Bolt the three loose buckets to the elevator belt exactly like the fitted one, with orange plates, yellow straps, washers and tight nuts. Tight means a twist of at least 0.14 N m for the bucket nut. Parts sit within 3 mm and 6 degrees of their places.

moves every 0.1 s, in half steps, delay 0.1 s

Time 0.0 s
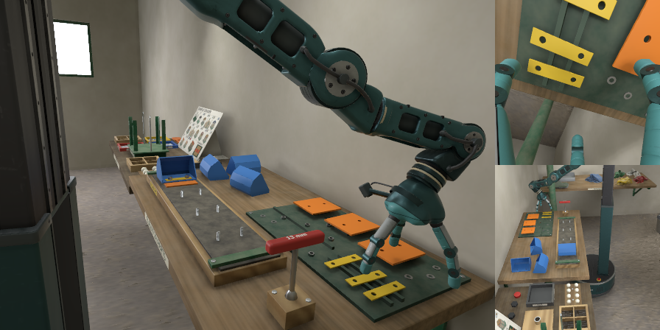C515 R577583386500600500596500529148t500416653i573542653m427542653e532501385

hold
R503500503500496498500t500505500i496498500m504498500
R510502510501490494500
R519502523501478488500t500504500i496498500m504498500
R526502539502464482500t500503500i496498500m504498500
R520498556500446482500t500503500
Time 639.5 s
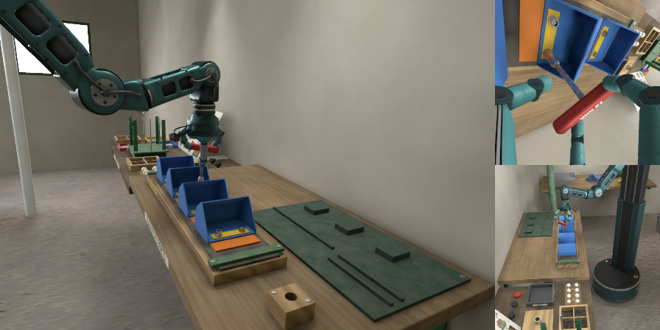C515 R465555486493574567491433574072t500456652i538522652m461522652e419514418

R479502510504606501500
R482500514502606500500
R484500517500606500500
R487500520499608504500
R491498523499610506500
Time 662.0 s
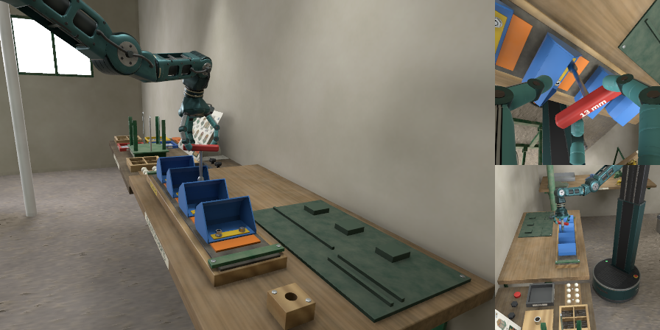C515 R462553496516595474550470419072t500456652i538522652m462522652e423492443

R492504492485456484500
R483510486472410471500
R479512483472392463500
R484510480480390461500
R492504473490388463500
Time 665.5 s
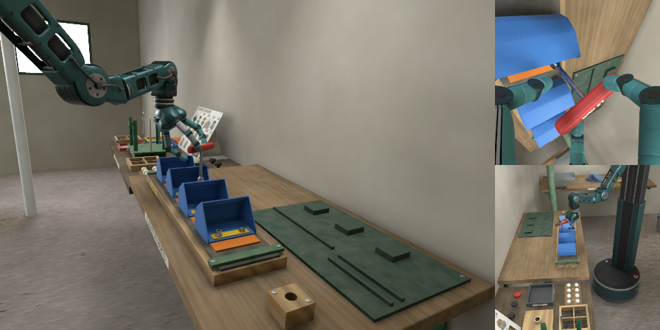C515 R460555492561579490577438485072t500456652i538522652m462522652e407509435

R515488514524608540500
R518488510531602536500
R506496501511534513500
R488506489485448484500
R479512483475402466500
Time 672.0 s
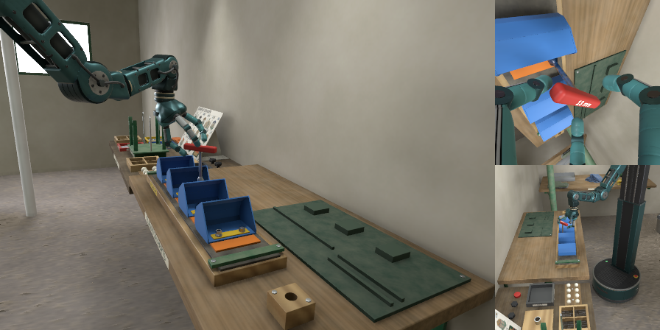C515 R459551491566575506575434505072t500456652i539522652m461522653e405512431

R512492474503392488500
R515494479501390494500
R518498484500390498500
R521500488500392500500
R522500493498390500500
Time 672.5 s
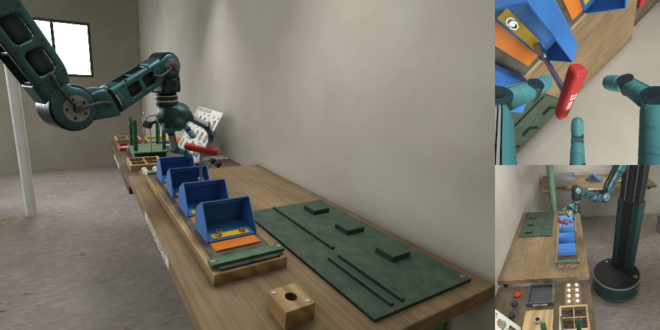C515 R462549487538571559539429559072t500456652i539522652m461522653e406520417

R523498497494390501500
R526496502486390499500
R521492507469398493500
R509488512449412480500
R494484517433438468500t500505500i496498500m504497500
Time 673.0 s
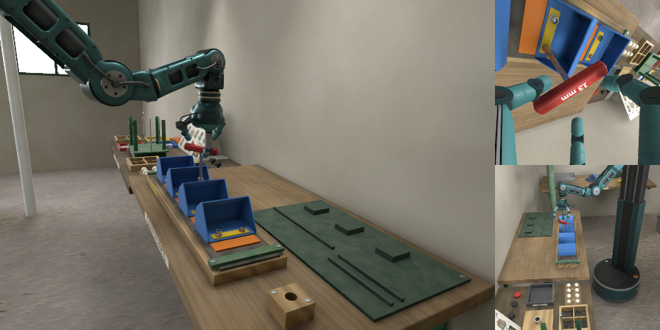C515 R467549486478582553467443575072t500456652i539522652m461522653e425507423

R479484520428472457500
R470484522433492452500t500505500i496498500m505497500
R478488515457498465500m503498499
R493494505483500486500t500510498i487492497m514492496
Rt500501500i498499500m502499500
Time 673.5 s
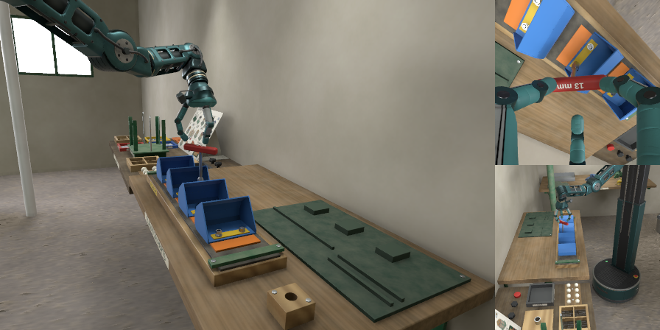C515 R463545489500600500442500581061t500462652i534520652m467519652e420490446

R503502497m498501501
hold
R499504494500494500500
R501508486500488500500t500502500i499499500m502499500
R502518482500488500500t500508500i493496500m507496500
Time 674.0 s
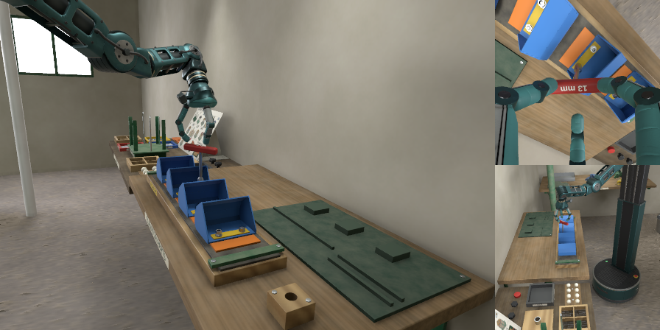C515 R464546488500600500440500580058t500462652i532519652m468519652e419490446

R504526482500490500500t500512500i490494500m510494500
R505530489500494500500t500512500i490494500m510494500
R503530497t500512500i490494500m510494500
R500518500t500512500i490494500m510494500
R498506502t500507500i490494500m507496500
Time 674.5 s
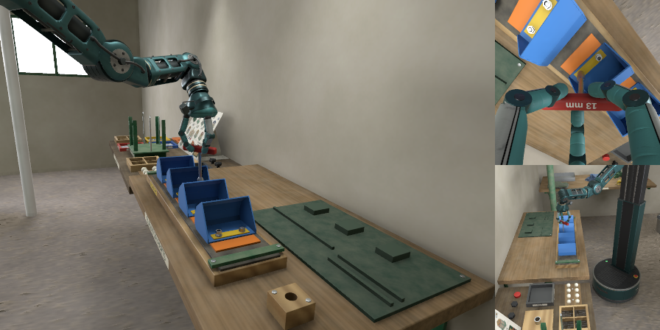C515 R465553485500600500435500576028t500479653i520511652m480512653e418495443

Rt500502498i497498498m507496496
Rt500506495i493496494m514492491
R500502502502506500500t500510493i488493490m518490489
R499500506502516500500t500510495i488493492m517490491
R498498510500524500500i489494494
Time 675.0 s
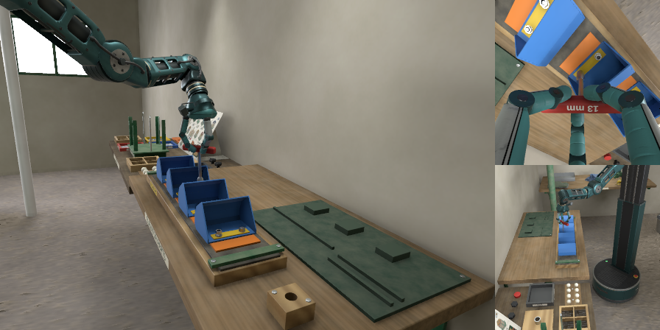C515 R465554486500600501439499579021t500484650i514508650m480512652e418495443

R495498511500528500500t500507497
R495498513502530498500
R495498513502530498500t500503498
R496498509502526500500i492496495
R497498505502518500500t500499500i492497496m520489490
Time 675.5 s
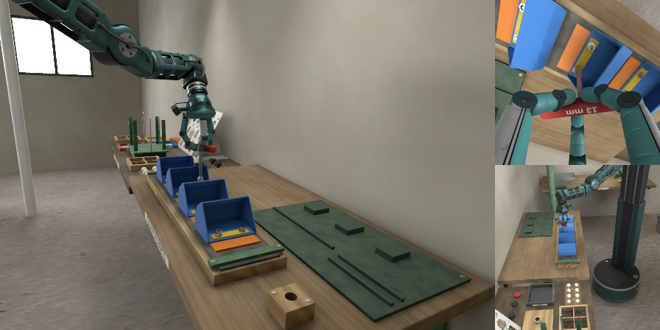C515 R464554489502600502460499591017t500489648i512507649m477513653e421486448

R497498503500510500500t500501500
R497498503
hold
hold
R500498502500494500500
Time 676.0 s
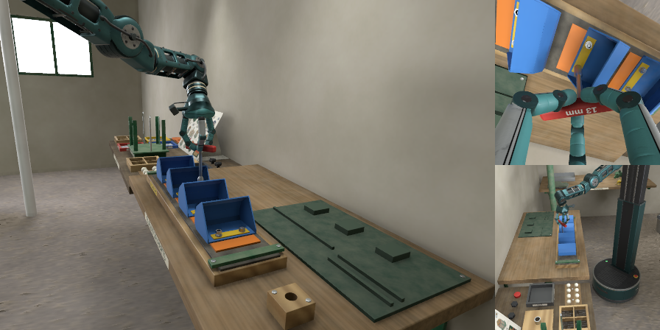C515 R464554489502600502465499594017t500490648i512507649m477513653e422482450

R502498502500484502500
R502496500498472502500
R502492500498468502500
R502474500498478502500m519489491
R503456503500490498500
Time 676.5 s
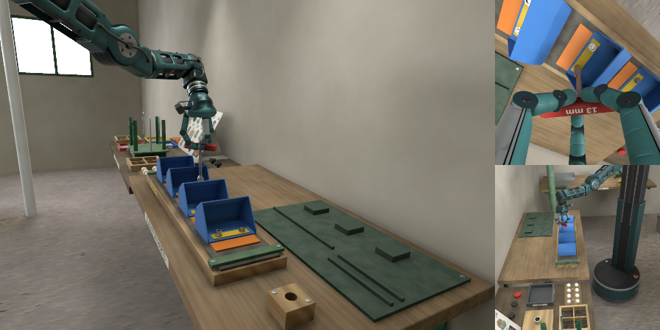C515 R464552489500600500447500585017t500489648i512507649m478513653e420486448

R515436514506492493500
R526422522510488490500t500501499
R529420525511486488500
R526428522509488488500
R517448516506492491500
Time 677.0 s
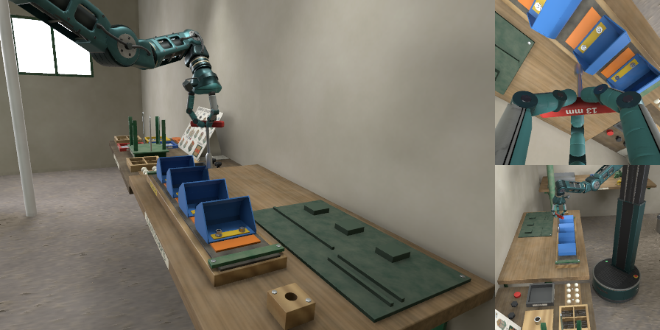C515 R470534494508599507438499579017t500489647i512507649m478513653e420487448

R508466508
R502484502i493495496
R500494500502500500500i493495495
Ri493495495
Ri493495495
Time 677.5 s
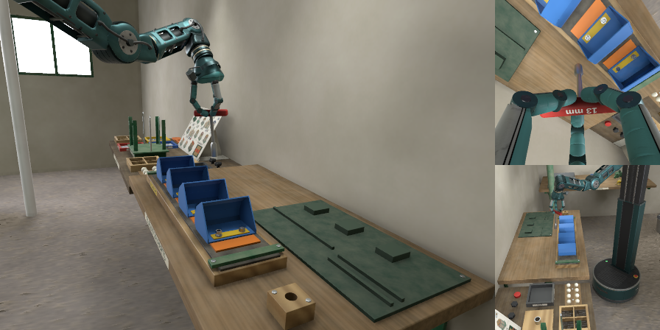C515 R471528496510599510436499577017t500489647i512507649m478513653e421485449

Ri493495496
Ri493495496
Ri493495496
R500498498i493495496
Ri493495496
Ri493495496
Ri493494496
Ri493494496
Ri493494496 B500500495
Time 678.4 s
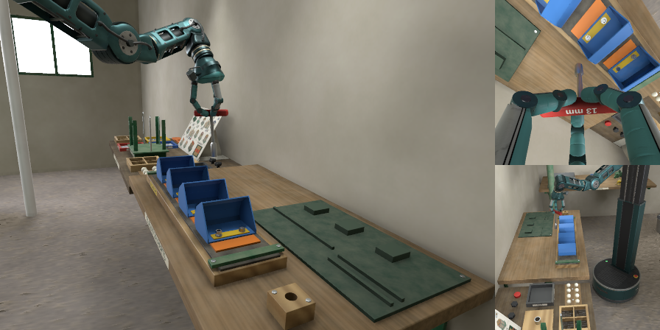C515 R472528496510599510436499577017t500489647i512507649m478513653e421485449

Ri493494496 B500500481
Ri493494496 B500500464
R505498497i493494496 B500500456
Ri493494496 B500500463
Ri493494495 B500500481
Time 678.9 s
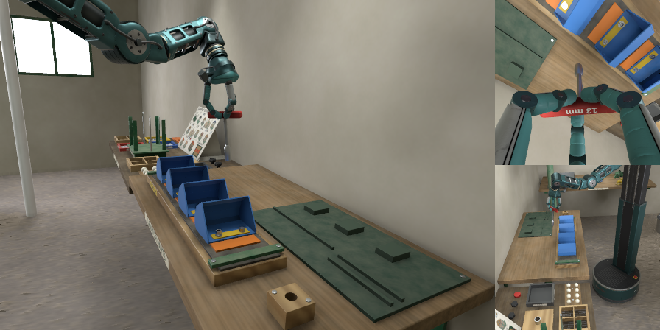C515 R485528485511599509444499583017t500489647i512507649m478513653e428485444

R495498503i493494495 B494500504
Ri493494495 B482500526
R489496502i493494496 B471499542
R489492493i493494496 B468499545
Ri493494496 B475499535
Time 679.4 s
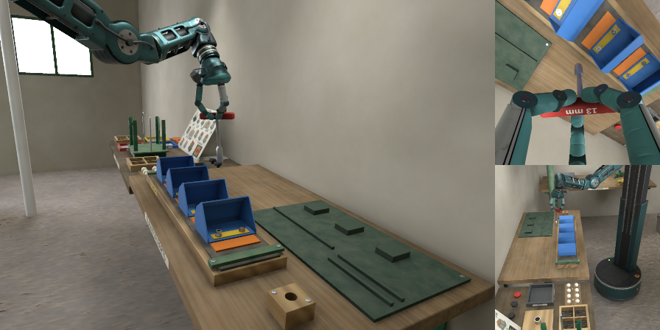C515 R473528485510599509439499579017t500489647i512507649m478513653e423485440

Ri493494495 B488500516
R511506505i493494495
Ri493494495
Ri494494496
Ri494493496
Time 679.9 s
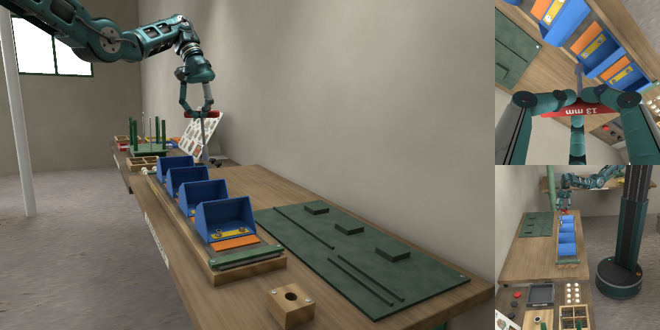C515 R467529485510599510436499577017t500489647i512507649m478513653e415485437

Ri494493496
Ri494493496
Ri494493496m519490491
Ri494493495
Ri494493495
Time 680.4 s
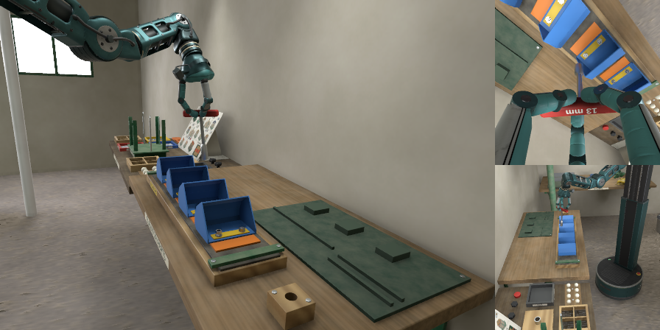C515 R466527484510599510436498577017t500489647i512507649m478513653e415485437

Ri494493496
R495496497500492500500i494493496
R491492496500482500500i494493496
R486492499498468502500i494493496
R483492504495452503500i494493496
